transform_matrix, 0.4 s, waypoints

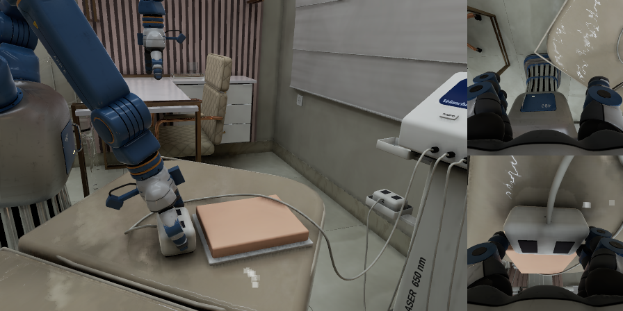R 430 -505 730, 36 4 -93, 0 100 4, 96, tips 0 -59 117, 15 59 118, -15 59 118. L 445 -49 968, 0 0 -100, 0 -100 0, 115, tips 0 72 116, 15 -71 117, -15 -71 117. Camera 367 -1048 1061, 29 89 -34, 95 -30 3
right matrix: -0.933 -0.003 0.359 0.430 0.012 0.999 0.038 -0.505 -0.359 0.040 -0.932 0.730; gripper: 0.096; thumb: 0.000 -0.059 0.117; index: 0.015 0.059 0.118; middle: -0.015 0.059 0.118
left matrix: 1.000 0.000 0.000 0.445 0.000 -1.000 0.000 -0.049 0.000 0.000 -1.000 0.968; gripper: 0.115; thumb: 0.000 0.072 0.116; index: 0.015 -0.071 0.117; middle: -0.015 -0.071 0.117

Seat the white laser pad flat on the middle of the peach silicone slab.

right matrix: -0.933 -0.003 0.360 0.432 0.011 0.999 0.036 -0.505 -0.360 0.037 -0.932 0.773; gripper: 0.081; thumb: 0.000 -0.049 0.118; index: 0.015 0.049 0.119; middle: -0.015 0.049 0.119
